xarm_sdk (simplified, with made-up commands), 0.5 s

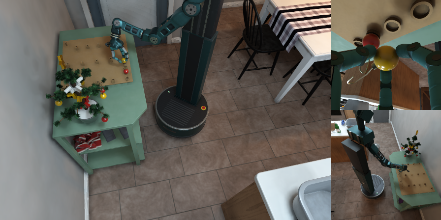R 282 -391 911, 13 45 -89, -90 43 9, 33, tips 0 -24 152, 22 12 152, -22 13 152. Base. Camera 1129 413 2048, -47 -25 -85, -50 87 2
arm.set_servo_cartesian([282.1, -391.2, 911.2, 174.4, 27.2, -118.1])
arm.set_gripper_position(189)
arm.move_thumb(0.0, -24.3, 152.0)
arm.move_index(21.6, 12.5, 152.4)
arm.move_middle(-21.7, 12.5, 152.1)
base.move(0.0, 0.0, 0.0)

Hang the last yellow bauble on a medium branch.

arm.set_servo_cartesian([312.1, -391.5, 950.7, 171.7, 4.7, -95.6])
arm.set_gripper_position(104)
arm.move_thumb(0.0, -16.5, 148.9)
arm.move_index(10.6, 6.0, 147.3)
arm.move_middle(-10.9, 6.5, 147.1)
